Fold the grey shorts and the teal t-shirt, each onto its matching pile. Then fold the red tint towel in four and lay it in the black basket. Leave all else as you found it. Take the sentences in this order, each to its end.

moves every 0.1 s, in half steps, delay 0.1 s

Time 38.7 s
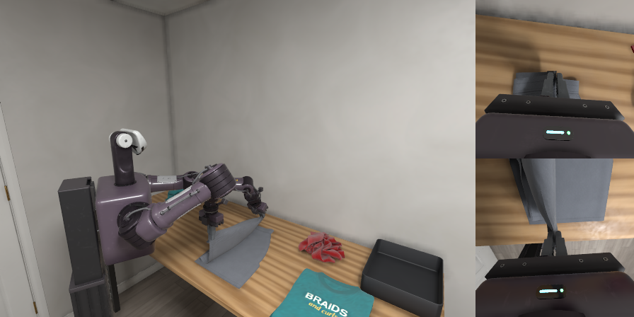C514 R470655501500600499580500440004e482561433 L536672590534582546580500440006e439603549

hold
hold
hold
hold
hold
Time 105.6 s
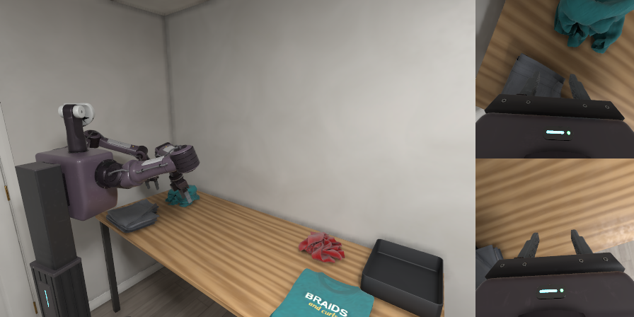C514 R435630554528594520559500419065e451555477 L355653656508595530597500475059e285557612

B537480478
B532483481
B525486485
B518490489
B511494494
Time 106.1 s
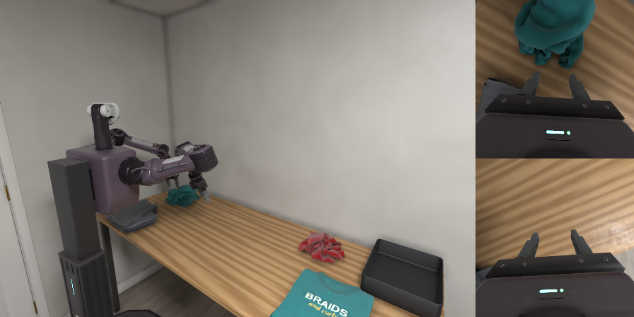C514 R457630558529594518552500415065e467555480 L386653665510595530595500467059e311557627

hold
hold
hold
L498500499
hold
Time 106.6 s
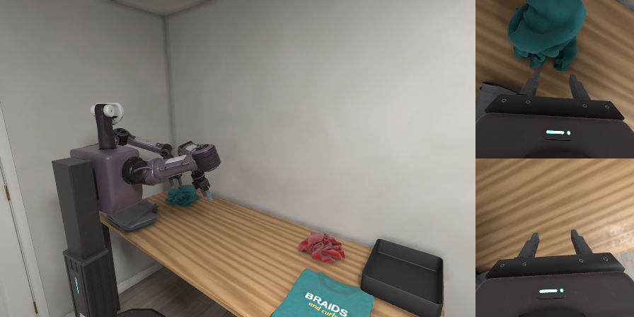C514 R460630558530594518551500414065e469555480 L389652666511595530594500466059e315557629

hold
hold
hold
hold
hold
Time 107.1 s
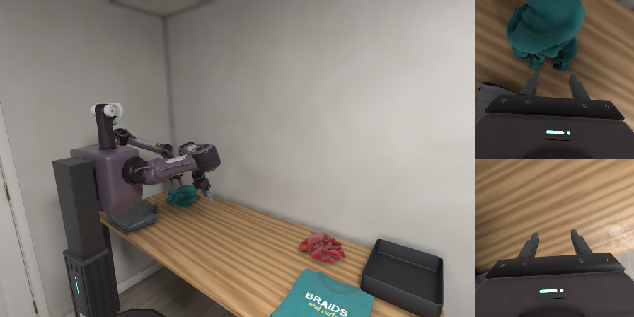C514 R460630558529594518551500414065e469555480 L390653666510595530594500466059e316557629

L490510502500506500500
L481524506497512501497
L470538512497518501500
L461546516497522501500
L455552518496526503500
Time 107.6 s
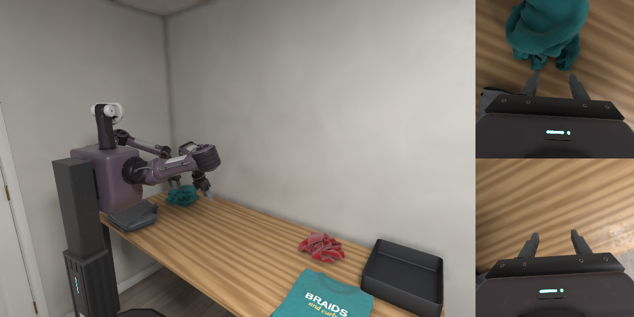C514 R460630558529594518551500414065e469555480 L386658668512595527591500458059e312560630

L456552516496526503494
L462550514497526501500e476534508
L467550513497526501500e476544508
L473546509496524503500e488538505
L481542506496522503500
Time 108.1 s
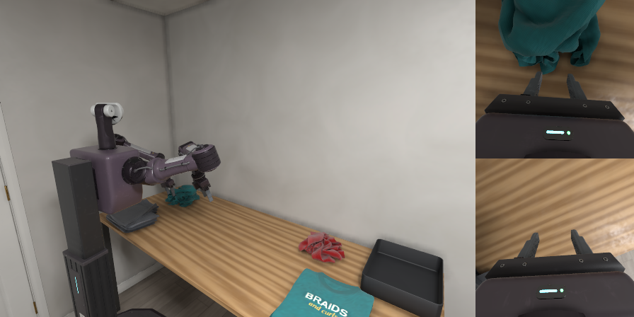C514 R460630558530594518551500414065e469555480 L377671672516596521579500439050e304568632

L491538504497514501500
L496534503500504500497e508532502
L498532504e505538503
L497530505
L500530504
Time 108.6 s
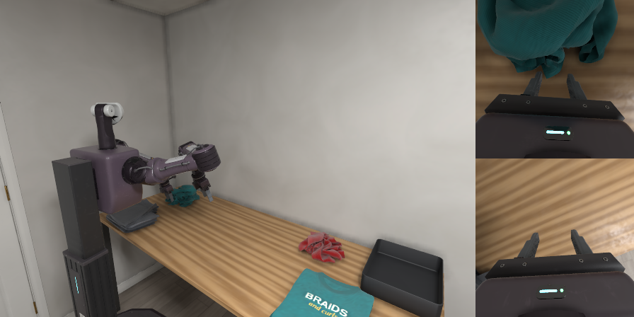C514 R460630558530594518551500414065e469555480 L373684674517597517571500429050e305576633

L500528504
L501522503
L501514503
L498508499
hold
